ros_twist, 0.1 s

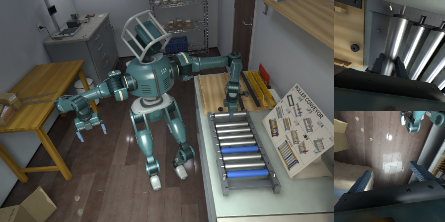R 279 -420 202, 0 0 -100, 0 100 0, 110. L 369 363 95, -13 6 -99, 91 -38 -14, 31. Base. Camera 1250 -288 972, -76 22 -61, 37 92 -12

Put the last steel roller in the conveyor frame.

right_twist: {linear: {x: 0.000, y: 0.000, z: 0.000}, angular: {x: 0.00, y: 0.00, z: 0.00}}
right_gripper: {position: 0.110}
left_twist: {linear: {x: 0.001, y: -0.001, z: -0.080}, angular: {x: 0.04, y: 0.02, z: 0.05}}
left_gripper: {position: 0.000}
cmd_vel: {linear: {x: 0.000, y: 0.000}, angular: {z: 0.00}}
